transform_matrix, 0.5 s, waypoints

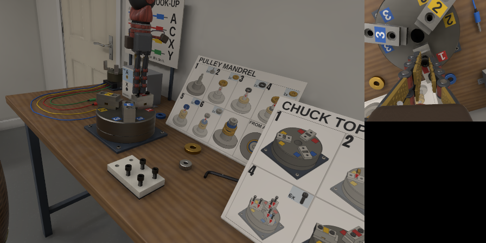R 560 -255 162, -1 0 -100, 69 73 0, 13. Camera -149 -656 408, 87 28 -41, 35 -93 11
matrix: -0.725 0.688 -0.007 0.560 0.688 0.725 0.000 -0.255 0.005 -0.005 -1.000 0.162; gripper: 0.013

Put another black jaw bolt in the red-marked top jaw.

matrix: -0.725 0.688 -0.004 0.559 0.688 0.725 -0.001 -0.255 0.002 -0.004 -1.000 0.153; gripper: 0.000
